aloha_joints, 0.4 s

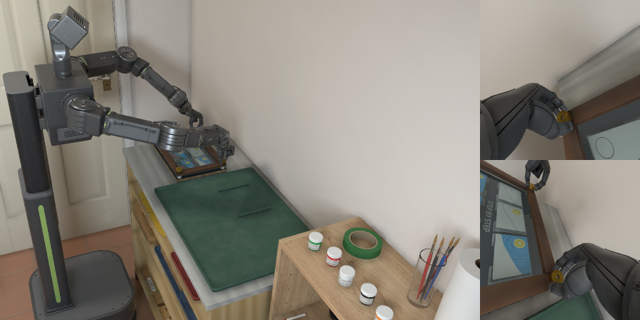R joints 80 34 -103 67 100 -33 -16, 640 -152 893, -1 0 -100, 72 69 0, 17, tips 13 24 104, 21 53 105, 5 53 105, -8 33 52, -17 33 47. L joints 90 27 -119 79 52 -53 90, 638 157 894, 0 0 -100, -97 -25 0, 17, tips 15 -23 104, 19 -53 105, 5 -53 105, -8 -34 53, -18 -33 48. Torso joints 769. Base. Camera -142 -1773 2000, 40 75 -52, 90 -44 6
[1.563, 0.469, -2.083, 1.387, 0.906, -0.921, 1.575, 0.21, 0.015, -0.023, 0.104, 0.019, -0.053, 0.105, 0.005, -0.053, 0.105, -0.008, -0.034, 0.053, -0.018, -0.033, 0.048, 1.398, 0.594, -1.806, 1.178, 1.744, -0.580, -0.283, 0.21, 0.013, 0.024, 0.104, 0.021, 0.053, 0.105, 0.005, 0.053, 0.105, -0.008, 0.033, 0.052, -0.017, 0.033, 0.047, 0.769, 0.000, 0.000, 0.000]

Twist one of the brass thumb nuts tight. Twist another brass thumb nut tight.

[1.603, 0.554, -2.161, 1.346, 1.239, -0.460, 0.762, 0.01, 0.013, -0.049, 0.094, 0.018, -0.041, 0.100, 0.004, -0.041, 0.100, -0.008, -0.033, 0.049, -0.018, -0.033, 0.045, 1.400, 0.592, -1.806, 1.177, 1.743, -0.582, -0.281, 0.02, 0.016, 0.048, 0.095, 0.019, 0.041, 0.101, 0.005, 0.042, 0.101, -0.008, 0.033, 0.049, -0.017, 0.033, 0.044, 0.769, 0.000, 0.000, 0.000]
